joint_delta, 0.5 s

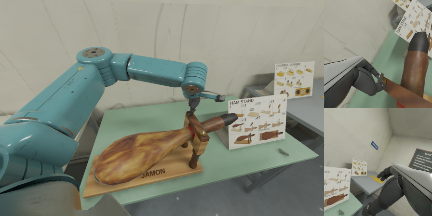R joints 40 19 17 123 18 -86 19, 566 -379 385, 63 11 -77, 74 -37 56, 90, tips 15 -6 124, 21 99 125, 4 99 125. L joints 113 35 -101 106 65 -84 90, 546 154 296, -1 0 -100, -96 -28 0, 3, tips 17 -35 123, 15 -61 125, 7 -44 68. Torso joints 305. Base. Head 33 37. Camera 142 48 615, 66 44 -61, 55 -83 0

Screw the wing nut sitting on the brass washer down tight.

R491498502498500508497500t500500500i500500500m500500500 L469605524494600748024497t497495499i502511497m500499495 T504 B500500500
